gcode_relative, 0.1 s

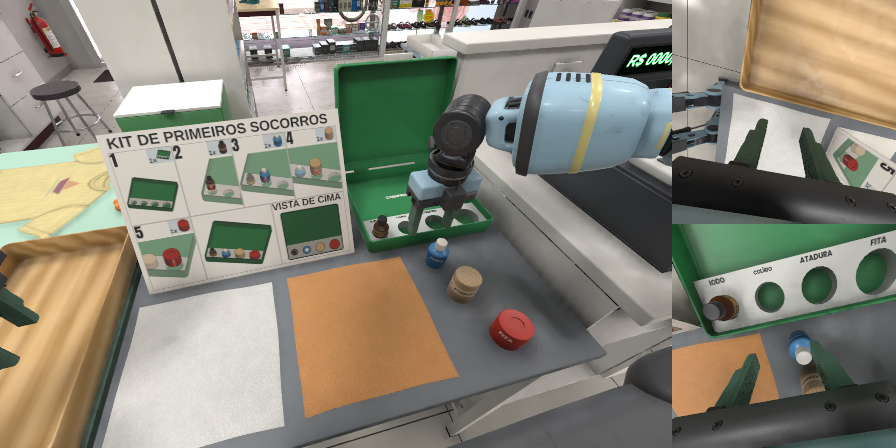R 536 -305 898, 1 0 -100, -1 -100 0, 63. L 428 297 980, 0 0 -100, 100 1 0, 40. Base. Head -15 45. Camera 197 -22 1302, 68 -18 -71, -26 -97 0

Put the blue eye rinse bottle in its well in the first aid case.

T1 G91 G1 X-7.2 Y-8.2 Z-0.6
